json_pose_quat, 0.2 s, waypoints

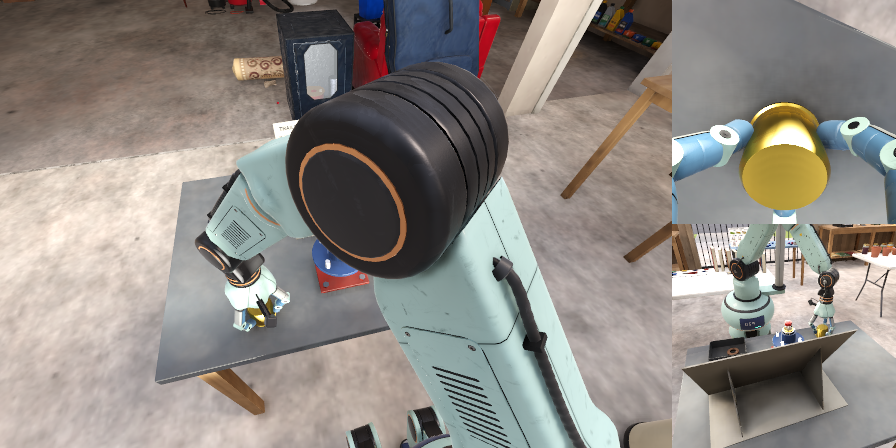R 354 291 31, 1 0 -100, 14 99 0, 48, tips 0 -32 146, 27 18 146, -27 16 146. Base. Camera 50 193 650, 62 -15 -77, -23 -97 0
{"arm": {"position": [0.354, 0.291, 0.031], "rotation": [0.003, 0.072, 0.997, 0.001], "gripper": 0.048, "thumb": [0.000, -0.032, 0.146], "index": [0.027, 0.018, 0.146], "middle": [-0.027, 0.016, 0.146]}, "base": [0.000, 0.000, 0.000]}

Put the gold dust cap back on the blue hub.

{"arm": {"position": [0.354, 0.291, 0.037], "gripper": 0.033, "thumb": [0.000, 0.005, 0.127], "index": [-0.015, -0.009, 0.115], "middle": [0.014, -0.008, 0.115]}}
